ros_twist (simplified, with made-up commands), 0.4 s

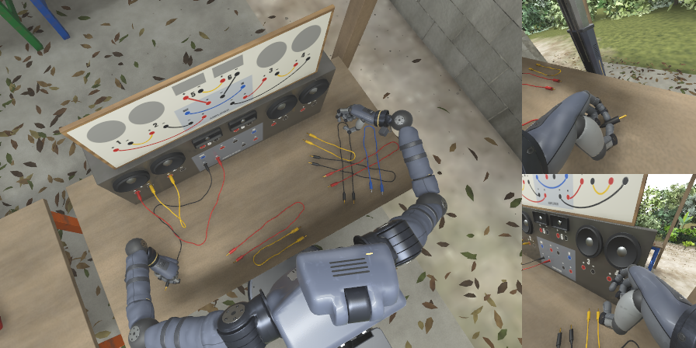R 509 -405 204, 14 57 -81, 93 21 31, 11, tips 17 29 106, 18 65 108, 6 43 74, -10 40 66, -22 40 59. L 307 460 15, -30 28 -91, 66 75 1, 0, tips 18 -35 106, 19 -56 108, 6 -45 63, -10 -42 56, -22 -41 51. Base. Camera 171 118 1355, 25 -13 -96, -47 -88 0

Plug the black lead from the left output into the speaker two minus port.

right_twist: {linear: {x: 0.000, y: 0.000, z: 0.000}, angular: {x: 0.00, y: 0.00, z: 0.00}}
right_gripper: {position: 0.011}
right_thumb: {thumb_x: 0.000, thumb_y: 0.000, thumb_z: 0.000}
right_index: {index_x: 0.000, index_y: 0.000, index_z: 0.000}
right_middle: {middle_x: 0.000, middle_y: 0.000, middle_z: 0.000}
right_ring: {ring_x: 0.000, ring_y: 0.000, ring_z: 0.000}
right_little: {little_x: 0.000, little_y: 0.000, little_z: 0.000}
left_twist: {linear: {x: 0.013, y: -0.109, z: 0.058}, angular: {x: 0.22, y: 0.00, z: 1.19}}
left_gripper: {position: 0.000}
left_thumb: {thumb_x: 0.000, thumb_y: -0.003, thumb_z: -0.002}
left_index: {index_x: 0.000, index_y: 0.003, index_z: -0.004}
left_middle: {middle_x: 0.000, middle_y: 0.000, middle_z: 0.000}
left_ring: {ring_x: 0.001, ring_y: -0.003, ring_z: -0.002}
left_little: {little_x: 0.000, little_y: 0.000, little_z: 0.000}
cmd_vel: {linear: {x: 0.000, y: 0.000}, angular: {z: 0.000}}
